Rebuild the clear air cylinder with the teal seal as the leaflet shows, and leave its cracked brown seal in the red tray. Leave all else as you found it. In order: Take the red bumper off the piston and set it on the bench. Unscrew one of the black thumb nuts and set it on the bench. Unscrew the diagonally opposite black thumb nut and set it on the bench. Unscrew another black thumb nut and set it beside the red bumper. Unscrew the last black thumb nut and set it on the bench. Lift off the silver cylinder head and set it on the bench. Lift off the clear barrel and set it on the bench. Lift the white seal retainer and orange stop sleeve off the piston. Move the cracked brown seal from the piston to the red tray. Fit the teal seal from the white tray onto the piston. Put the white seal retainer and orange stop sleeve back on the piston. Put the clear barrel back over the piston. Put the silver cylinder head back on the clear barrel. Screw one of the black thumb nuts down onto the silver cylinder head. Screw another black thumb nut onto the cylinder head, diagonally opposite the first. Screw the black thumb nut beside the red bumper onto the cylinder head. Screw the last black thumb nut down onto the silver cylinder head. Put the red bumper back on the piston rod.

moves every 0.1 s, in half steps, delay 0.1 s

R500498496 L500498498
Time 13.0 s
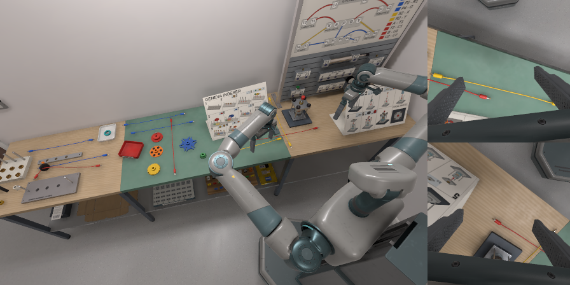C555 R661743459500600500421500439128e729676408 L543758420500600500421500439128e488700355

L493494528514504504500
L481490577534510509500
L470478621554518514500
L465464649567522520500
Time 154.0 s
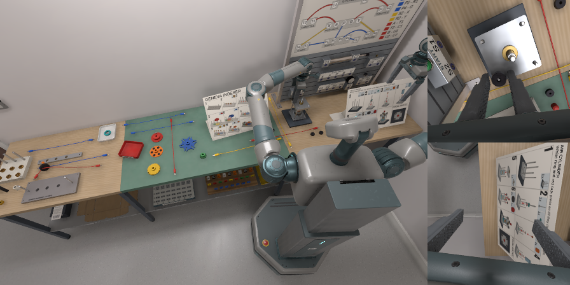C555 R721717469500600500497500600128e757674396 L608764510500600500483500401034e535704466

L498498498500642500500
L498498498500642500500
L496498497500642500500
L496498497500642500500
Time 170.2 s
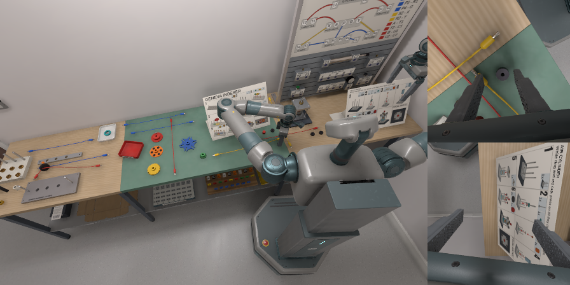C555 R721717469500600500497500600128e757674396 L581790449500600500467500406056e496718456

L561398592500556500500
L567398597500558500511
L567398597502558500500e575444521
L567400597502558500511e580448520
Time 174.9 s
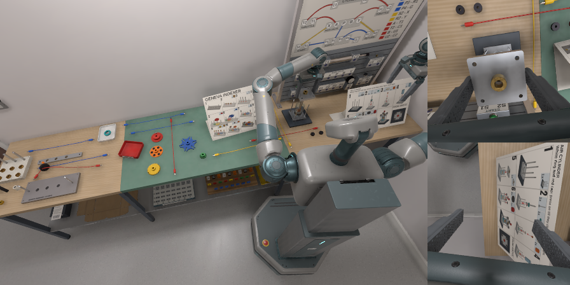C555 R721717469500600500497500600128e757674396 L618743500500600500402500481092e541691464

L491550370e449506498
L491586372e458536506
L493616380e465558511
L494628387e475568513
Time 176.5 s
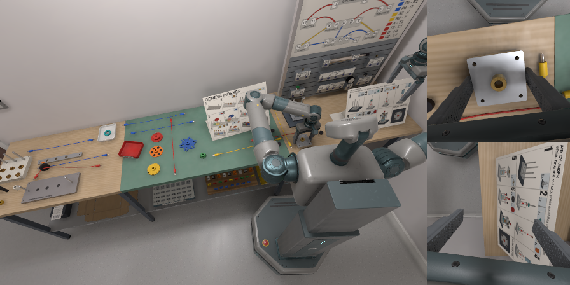C555 R721717469500600500497500600128e757674396 L616799451500600500402500481107e534720467

hold
hold
hold
L498478498
L498454502500500500497
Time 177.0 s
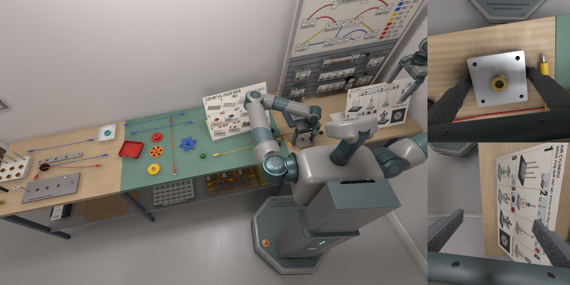C555 R721717469500600500497500600128e757675396 L616799451500600500402500481110e534720467

L499422516
L499402536500500500494
L503394570
L503398598500500500493
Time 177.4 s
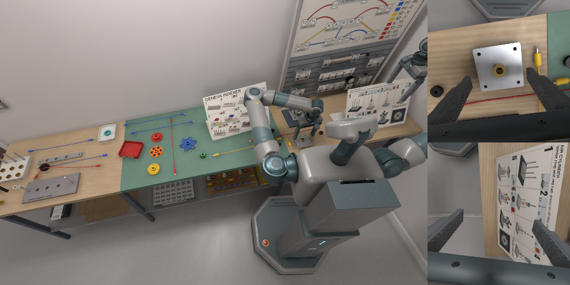C555 R721717469500600500497500600128e757674396 L616787454500600500402500481101e533713467

L503402617
L502404625500500500494
L504404625
L504404625502500498494e527452495
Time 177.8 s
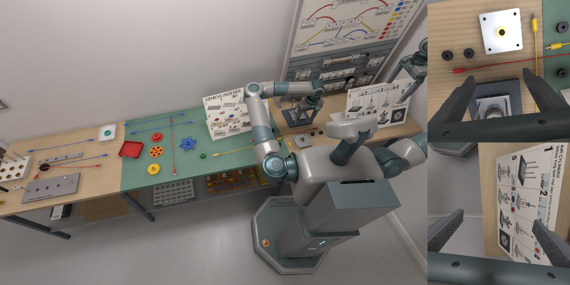C555 R721717469500600500497500600128e757674396 L617771473500600500402500481088e532705466

L504406623
L503412621502500500496
L501442606502500500500
L501478588
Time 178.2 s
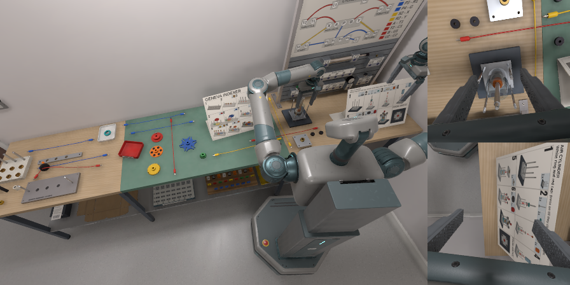C555 R721717469500600500497500600128e757674396 L618756494500600499402500481078e537698465

L501518555
L500540529
L498538510
hold
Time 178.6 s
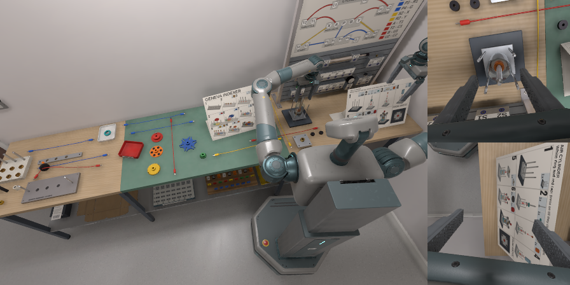C555 R721717469500600500497500600128e757674396 L618759503500600499402500481078e542698466

hold
hold
hold
L498516498
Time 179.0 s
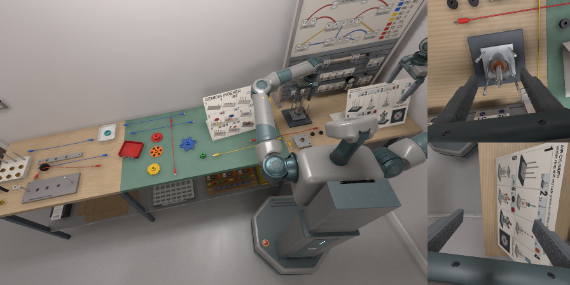C555 R721717469500600500497500600128e757674396 L618760503500600500402500481078e542700466

L498534498
L498554498
L498564498
L498564498
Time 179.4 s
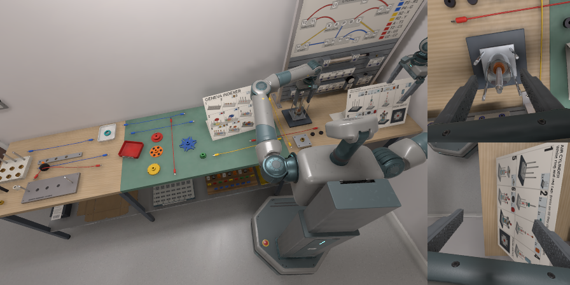C555 R721717469500600500497500600128e757674396 L618766503500600500402500481078e542703466

L498558498
L498536498
hold
L498504498
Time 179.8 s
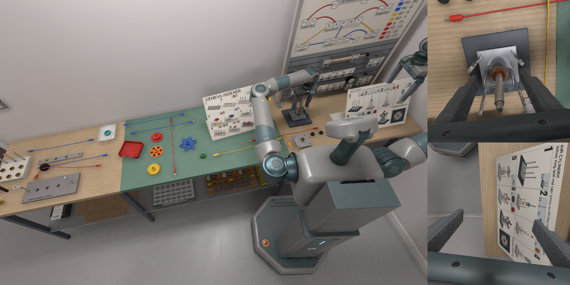C555 R721717469500600500497500600128e757674396 L618775503500600500402500481078e541708467

hold
L496500497500500500475
hold
hold
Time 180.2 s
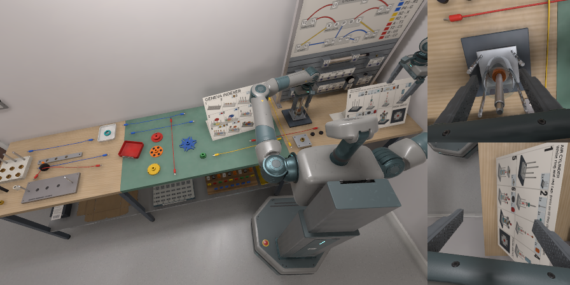C555 R721717469500600500497500600128e757674396 L618776503500600500402500481060e541709467

L498498498
hold
L498498498500500498493
L498498498500500498504
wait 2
